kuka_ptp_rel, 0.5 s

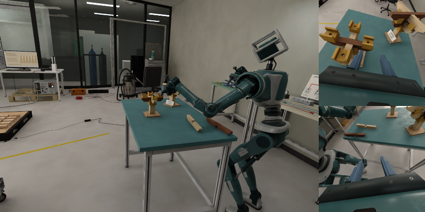R joints 43 56 -22 118 -62 83 -40, 373 -155 1049, -5 82 -58, 100 6 0, 50. L joints 27 52 17 81 -105 81 -37, 545 512 992, 74 -33 -59, -41 -91 0, 50. Torso joints 349. Base. Camera -472 1461 1325, 72 -63 -30, -65 -76 5

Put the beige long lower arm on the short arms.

R: PTP_REL {A1 -0.08, A2 0.03, A3 0.01, A4 0.00, A5 0.00, A6 -0.03, A7 -0.07}
L: PTP_REL {A1 -27.26, A2 -8.15, A3 23.74, A4 18.94, A5 3.55, A6 4.75, A7 -3.22}
